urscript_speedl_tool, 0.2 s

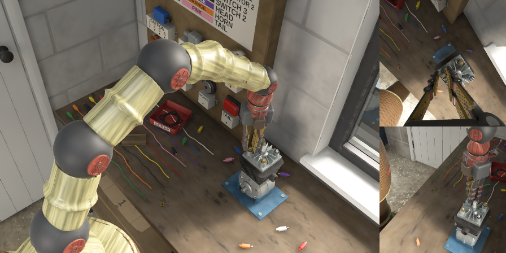R 216 1048 901, 0 100 1, 99 0 10, 20. Base. Camera 1306, 1 73 68, 100 -2 0

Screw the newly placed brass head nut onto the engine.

speedl(in_tool([-0.003, -0.007, -0.001, 0.01, -0.02, -2.16]), a=5)
rq_move(217)
set_base([0.000, 0.000, 0.00])
